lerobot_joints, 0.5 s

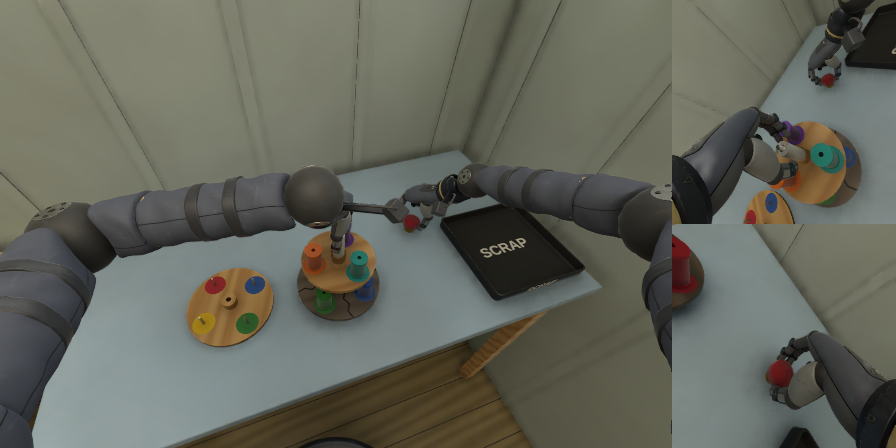R joints 83 32 -117 58 131 -28 -43, 676 -204 35, 1 1 -100, 69 72 1, 38, tips 15 19 124, 24 72 125, 6 72 126, -10 43 56, -22 42 51. L joints 73 22 -79 114 41 -92 75, 496 -7 188, 0 0 -100, -98 17 0, 38, tips 15 -20 124, 24 -73 125, 6 -73 125, -10 -40 66, -22 -39 60. Torso joints 721. Base. Head 0 48. Camera 129 0 630, 67 0 -74, 0 -100 0
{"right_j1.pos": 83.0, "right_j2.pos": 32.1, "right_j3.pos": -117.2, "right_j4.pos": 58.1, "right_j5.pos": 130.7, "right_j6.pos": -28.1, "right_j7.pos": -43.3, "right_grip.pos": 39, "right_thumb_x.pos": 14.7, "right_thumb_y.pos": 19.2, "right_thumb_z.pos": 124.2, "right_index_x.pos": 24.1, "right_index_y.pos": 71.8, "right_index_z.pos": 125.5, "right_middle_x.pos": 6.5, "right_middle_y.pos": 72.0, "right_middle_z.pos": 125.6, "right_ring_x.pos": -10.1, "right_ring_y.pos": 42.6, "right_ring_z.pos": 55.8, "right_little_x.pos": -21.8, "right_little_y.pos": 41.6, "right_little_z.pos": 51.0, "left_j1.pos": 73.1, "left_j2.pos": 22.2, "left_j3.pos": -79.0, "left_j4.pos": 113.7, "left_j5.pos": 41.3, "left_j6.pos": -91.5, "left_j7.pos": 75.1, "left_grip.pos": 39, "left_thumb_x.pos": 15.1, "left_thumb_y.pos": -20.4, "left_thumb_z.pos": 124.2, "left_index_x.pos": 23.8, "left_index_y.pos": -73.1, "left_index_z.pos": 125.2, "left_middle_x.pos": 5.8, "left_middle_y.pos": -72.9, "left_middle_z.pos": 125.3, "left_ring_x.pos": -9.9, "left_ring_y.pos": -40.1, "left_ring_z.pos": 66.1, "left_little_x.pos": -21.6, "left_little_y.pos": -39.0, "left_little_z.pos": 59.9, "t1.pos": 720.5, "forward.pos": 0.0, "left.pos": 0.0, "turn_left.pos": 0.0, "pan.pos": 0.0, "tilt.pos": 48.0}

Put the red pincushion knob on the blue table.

{"right_j1.pos": 83.2, "right_j2.pos": 32.2, "right_j3.pos": -117.3, "right_j4.pos": 58.3, "right_j5.pos": 130.6, "right_j6.pos": -28.1, "right_j7.pos": -43.1, "right_grip.pos": 40, "right_thumb_x.pos": 14.7, "right_thumb_y.pos": 18.0, "right_thumb_z.pos": 124.3, "right_index_x.pos": 24.2, "right_index_y.pos": 73.9, "right_index_z.pos": 125.5, "right_middle_x.pos": 6.5, "right_middle_y.pos": 73.2, "right_middle_z.pos": 125.7, "right_ring_x.pos": -10.6, "right_ring_y.pos": 42.1, "right_ring_z.pos": 56.2, "right_little_x.pos": -21.1, "right_little_y.pos": 40.8, "right_little_z.pos": 52.0, "left_j1.pos": 73.1, "left_j2.pos": 22.2, "left_j3.pos": -79.0, "left_j4.pos": 113.8, "left_j5.pos": 41.2, "left_j6.pos": -91.5, "left_j7.pos": 75.1, "left_grip.pos": 29, "left_thumb_x.pos": 15.0, "left_thumb_y.pos": -25.4, "left_thumb_z.pos": 124.2, "left_index_x.pos": 23.8, "left_index_y.pos": -69.1, "left_index_z.pos": 125.2, "left_middle_x.pos": 5.8, "left_middle_y.pos": -66.9, "left_middle_z.pos": 125.3, "left_ring_x.pos": -10.0, "left_ring_y.pos": -40.2, "left_ring_z.pos": 66.0, "left_little_x.pos": -20.6, "left_little_y.pos": -38.6, "left_little_z.pos": 59.7, "t1.pos": 720.6, "forward.pos": 0.0, "left.pos": 0.0, "turn_left.pos": 0.0, "pan.pos": -0.1, "tilt.pos": 48.0}
